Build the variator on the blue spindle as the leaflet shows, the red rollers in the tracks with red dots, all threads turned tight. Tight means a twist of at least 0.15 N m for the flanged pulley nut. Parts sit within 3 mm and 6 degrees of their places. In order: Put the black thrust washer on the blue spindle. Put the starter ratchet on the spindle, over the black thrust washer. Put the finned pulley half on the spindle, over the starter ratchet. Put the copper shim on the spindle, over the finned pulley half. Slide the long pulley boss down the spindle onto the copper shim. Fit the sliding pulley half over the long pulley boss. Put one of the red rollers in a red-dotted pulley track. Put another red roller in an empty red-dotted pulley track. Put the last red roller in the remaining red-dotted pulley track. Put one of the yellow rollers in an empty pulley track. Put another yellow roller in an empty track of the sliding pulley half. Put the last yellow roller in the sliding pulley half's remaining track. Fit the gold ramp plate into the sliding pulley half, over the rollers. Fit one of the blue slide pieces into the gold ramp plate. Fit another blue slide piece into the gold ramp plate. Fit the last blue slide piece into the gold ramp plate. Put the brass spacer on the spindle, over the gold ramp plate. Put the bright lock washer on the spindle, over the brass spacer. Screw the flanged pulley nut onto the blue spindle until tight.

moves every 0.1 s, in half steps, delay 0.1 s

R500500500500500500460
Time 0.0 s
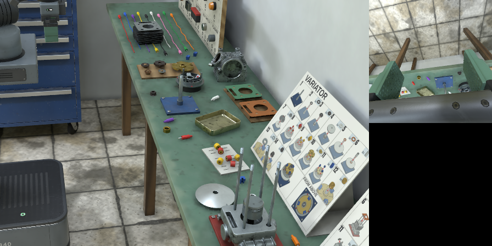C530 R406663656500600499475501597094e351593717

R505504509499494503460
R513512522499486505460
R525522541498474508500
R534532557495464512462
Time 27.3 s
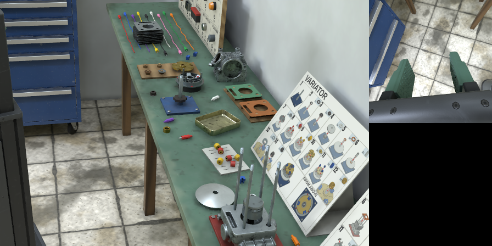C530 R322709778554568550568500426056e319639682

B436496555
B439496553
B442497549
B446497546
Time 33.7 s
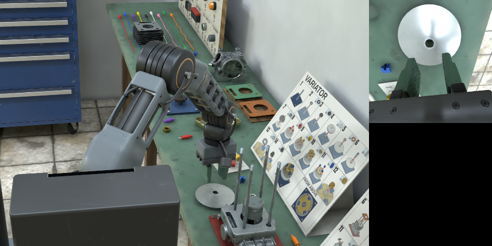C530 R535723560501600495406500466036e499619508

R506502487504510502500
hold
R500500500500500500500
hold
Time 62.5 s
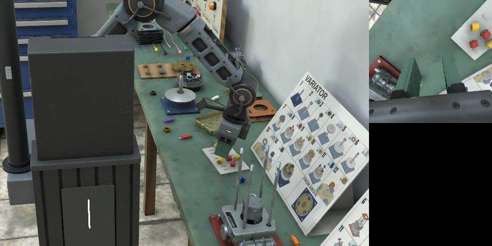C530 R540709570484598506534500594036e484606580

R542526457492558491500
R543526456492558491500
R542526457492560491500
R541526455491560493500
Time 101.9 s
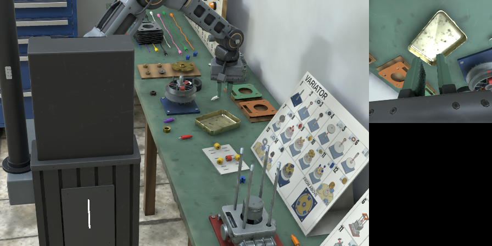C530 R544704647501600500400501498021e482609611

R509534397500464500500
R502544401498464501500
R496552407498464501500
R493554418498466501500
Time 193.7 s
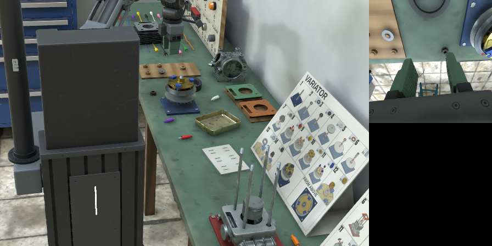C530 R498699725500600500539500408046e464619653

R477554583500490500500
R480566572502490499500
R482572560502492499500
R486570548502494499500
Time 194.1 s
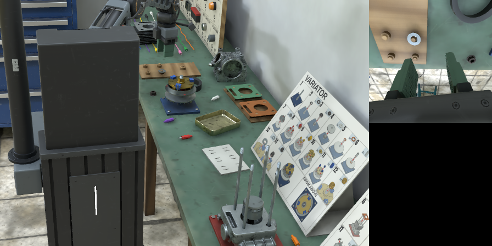C530 R492711743500600499546499411046e464637666

R491554536
R494536522503496501500
R499518510
hold
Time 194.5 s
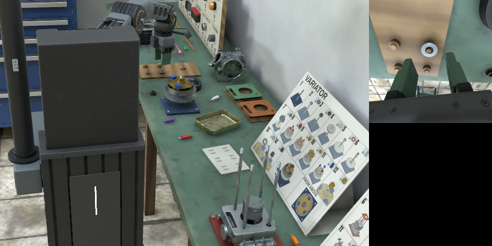C530 R490722750500600500549500413046e463653672

hold
R500500500
R500504500
R501518502
R503534501
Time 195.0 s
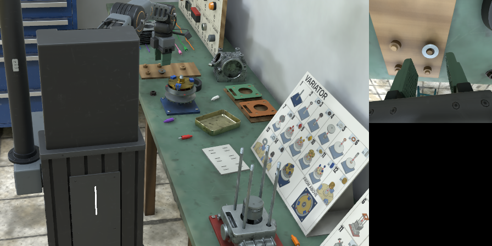C530 R490722750500600500549500413046e463654672

R503538501
R500530500
R500526500
R500522500
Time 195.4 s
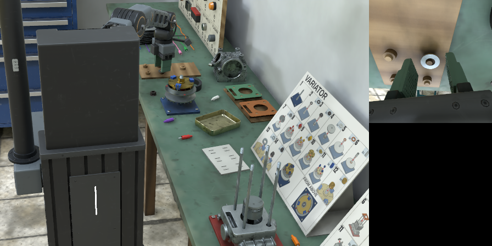C530 R491729750500600500549500413046e464659673

R500514500
R500504500
hold
R500500500500500500460
R500500500500500500460
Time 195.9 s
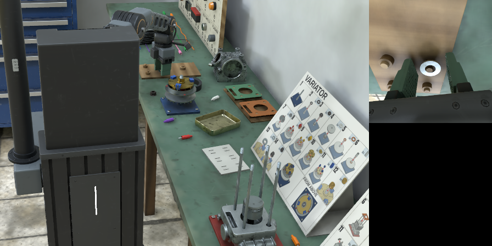C530 R491733750500600500549500413046e464661673

R500500500500500500460
R500500500500500500460
R500500500500500500467
hold
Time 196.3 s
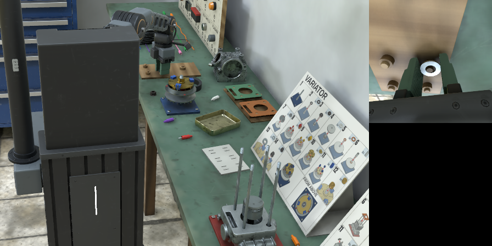C530 R491733750500600500549500413028e464661673

hold
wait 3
R500480500
R501462497
R503448489
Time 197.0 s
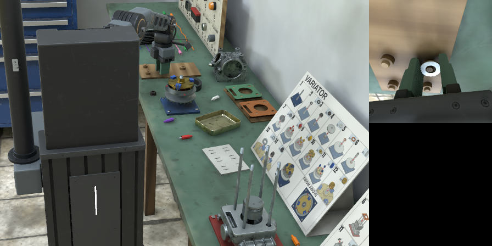C530 R491731750500600500549500413027e464660673

R506442478
R510426466
R513416455
R516416444
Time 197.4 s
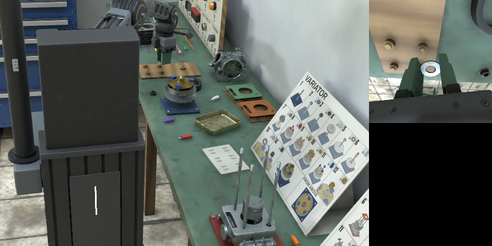C530 R492718746500600501549501413027e464645669

R516422437
R520436428
R521454422
R520474428
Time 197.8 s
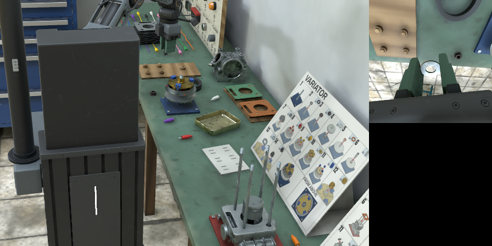C530 R496701732500600501549501413027e464625658

R516488441
R512496458
R508498467
R510500459
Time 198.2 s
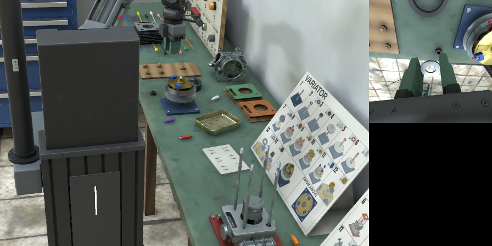C530 R500698719500600501549501413027e464616649

R515502442
R521506422
R524510411
R524514411
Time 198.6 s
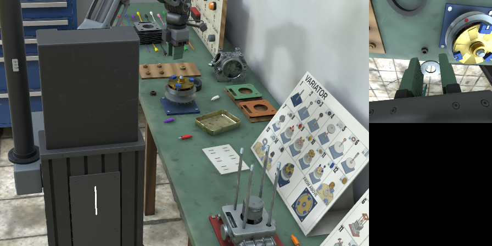C530 R503698706500600501549501413027e464610642

R520516420
R516514441
R511510461
R505506481
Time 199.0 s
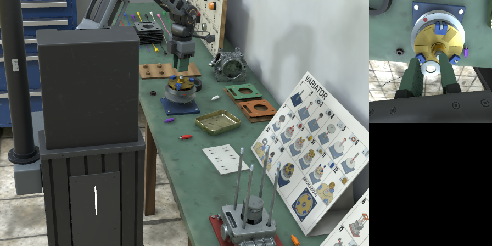C530 R508702689500600501549501413027e465605634

hold
R500500500
hold
R500502500
R504508502
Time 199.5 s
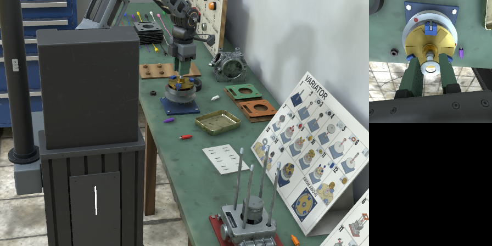C530 R509703686500600500549500413027e465605633

R505516504
R504518502
R501514502
R500512500
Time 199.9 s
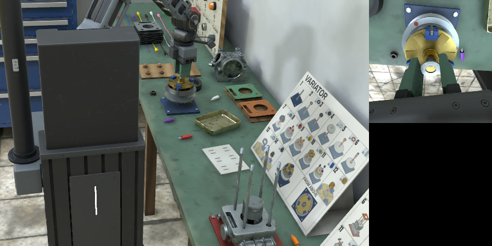C530 R509705687500600500549500413027e466606634

R500512500
R500512500
R500512500
hold
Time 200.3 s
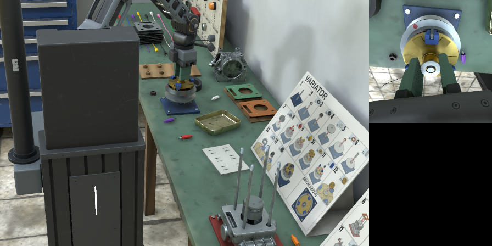C530 R509708687500600500549500413027e467607635

R500502500
hold
hold
R500500500500500500511
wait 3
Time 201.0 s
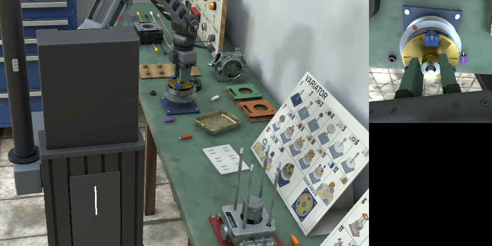C530 R510709687500600500549500413027e468608636

hold
hold
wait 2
R500480500
R498464501500502500500
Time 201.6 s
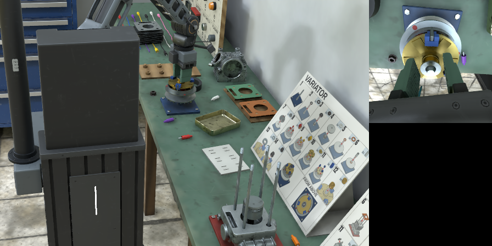C530 R510709687500600500549500413038e468608636

R494466506500504500500
R488476512500508500496
R480480517498512501500
R472480524500514500500
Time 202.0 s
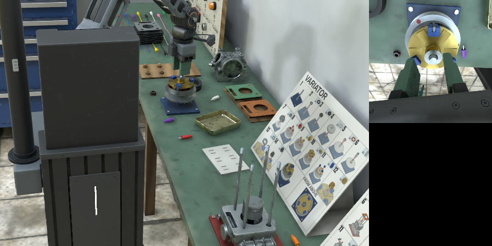C530 R508702688500600500546500411038e465605634

R459484536500520500500
R444490547500526500500
R436510552500528500500
R436534552500526500500
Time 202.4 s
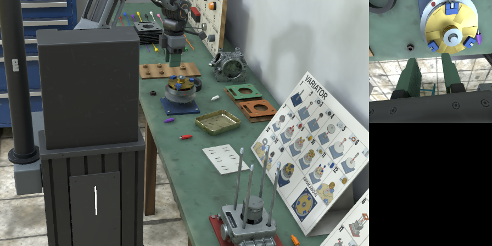C530 R499699696500600500532500405034e461605636

R450564541500522500500
R467584527500516500500
R480588517500512500500
R484580512501510502500
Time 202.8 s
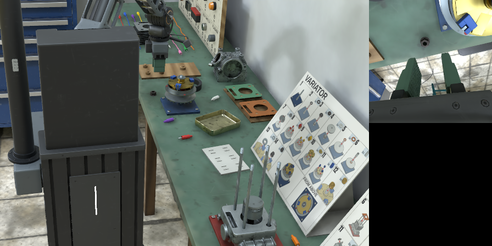C530 R488712705500600500515500401034e459610645

R487560510501508502500
R491538508502506499500
R495520503
R497506499500500500500
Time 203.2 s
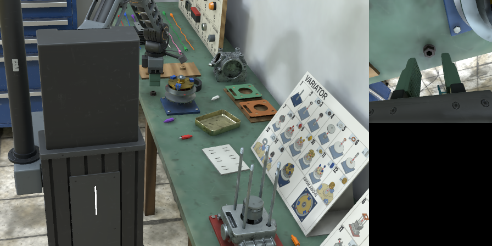C530 R485725707500600500509500400034e461617652

hold
hold
R501514502
R501530502500502500500
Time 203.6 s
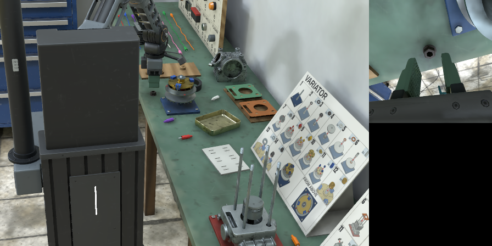C530 R484726707500600500509500400034e461617653

R501534502
R500528500500502500500
R500524500
R500520500
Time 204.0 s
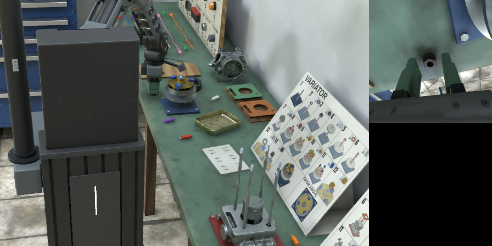C530 R485733708500600500507500400034e462621656

R500512500
hold
hold
R500500500500500500465
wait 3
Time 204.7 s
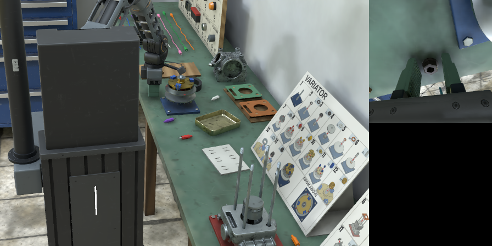C530 R485736708500600500507500400034e463623657

hold
hold
hold
hold
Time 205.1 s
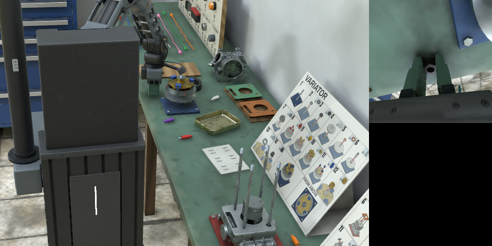C530 R485736708500600500507500400018e463623657

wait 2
R500482500
R502462499
R508442493500498500500
R513430490500496500500
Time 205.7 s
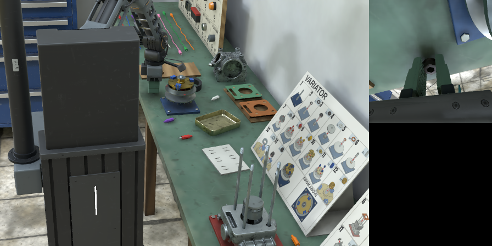C530 R485732708500600500507500400018e462620655

R518418487500496500500
R519410484500496500500
R525410480500494500500
R533420473498494501500
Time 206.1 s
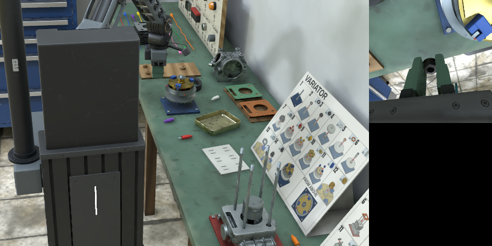C530 R488714705500600501510500401018e460611646

R548446460498492501500
R563474446500488500500
R565490445500488500500
R557498452500488500500
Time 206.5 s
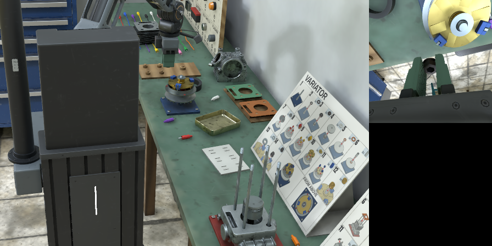C530 R499701696500600500517500401018e461605636

R543500463499490498500
R530500475499494498500
R513500487
hold
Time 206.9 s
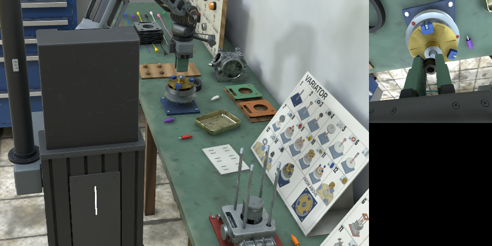C530 R509701687500600500524500403018e465605633

R500500500
hold
R500502500
R500510500
R500518500
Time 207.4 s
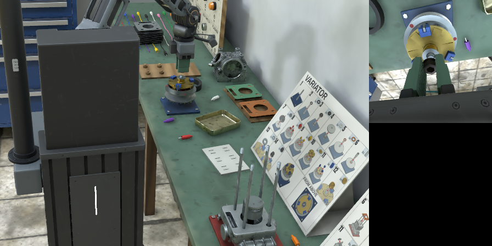C530 R509701687500600500524500403018e465605633

R500520500
R500516500
R497508499
hold
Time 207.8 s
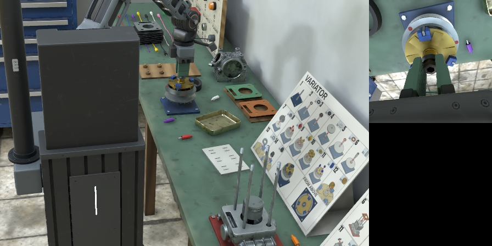C530 R509705687500600500524500403018e466606634

hold
R500502500500542500500
R500502500500586500500
R500502500500600500500
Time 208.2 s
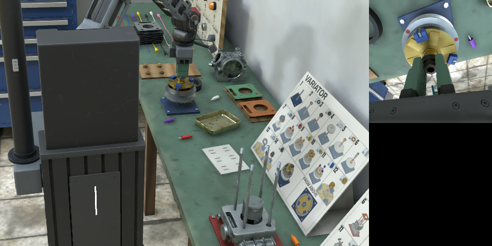C530 R509705687500600500502500400018e466606634

R500502500500602500500
R500502500500602500500
R501502502500602500500
R501502502499602498500
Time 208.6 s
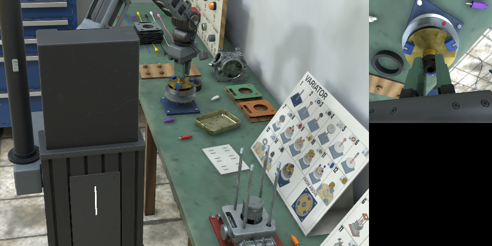C530 R509705687500600500432500427018e466606634

R501502502499602498500
R501502502500602500500
R502502503500602500500
R502500503499602498500
